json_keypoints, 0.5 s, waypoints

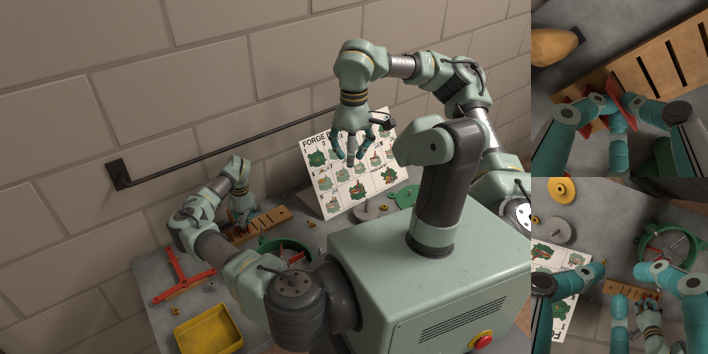R 376 -66 390, 0 0 -100, 0 100 0, 31, tips 0 -24 147, 20 12 147, -20 12 147. L 614 192 53, 7 2 -100, 21 -98 -1, 1, tips 0 9 147, 5 -5 146, -6 -5 145. Base. Camera -255 320 876, 78 -20 -59, -32 -94 -10
{"right": {"points": [376.1, -66.2, 509.8, 375.9, -92.1, 389.9, 375.9, -40.7, 389.8], "thumb": [0.0, -24.1, 146.6], "index": [20.3, 11.7, 146.7], "middle": [-20.3, 11.7, 146.7]}, "left": {"points": [605.4, 189.4, 172.9, 616.0, 181.8, 53.2, 611.7, 201.9, 53.3], "thumb": [0.0, 9.4, 146.7], "index": [5.1, -5.0, 145.9], "middle": [-6.2, -5.3, 145.0]}, "base": [0.0, 0.0, 0.000]}

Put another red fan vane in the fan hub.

{"right": {"points": [376.3, -66.2, 509.7, 376.0, -92.4, 389.8, 376.0, -40.3, 389.7], "thumb": [0.0, -24.0, 146.3], "index": [20.9, 12.0, 146.8], "middle": [-20.9, 12.0, 146.8]}, "left": {"points": [530.5, 191.7, 281.8, 530.6, 179.7, 161.9, 538.6, 199.7, 161.9], "thumb": [0.0, -6.1, 138.2], "index": [-9.8, 6.1, 134.5], "middle": [7.7, 4.0, 135.3]}}
